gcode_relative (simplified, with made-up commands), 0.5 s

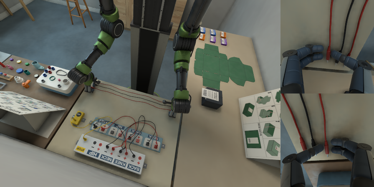R 240 -312 -1, 0 0 -100, 100 1 0, 16, tips 0 -17 128, 12 17 131, -12 16 131. L 244 276 0, -1 0 -100, -100 -4 1, 17, tips 0 17 129, 12 -17 131, -12 -17 131. Base. Camera 664 124 810, -52 -10 -85, -28 96 6

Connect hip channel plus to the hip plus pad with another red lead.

T1 G91 G1 X-1.2 Y-0.5 Z1.0 A0.0 B0.0 C0.0 S5.7
T1 M100 (thumb) 0.0 5.1 -0.8
T1 M100 (index) 0.0 -7.6 0.1
T1 M100 (middle) 0.0 -7.9 0.0
T2 G91 G1 X-3.5 Y-0.1 Z-7.5 A0.0 B0.0 C0.0 S9.7
T2 M100 (thumb) 0.0 -3.7 0.1
T2 M100 (index) 0.0 4.7 -0.3
T2 M100 (middle) 0.0 4.5 -0.3
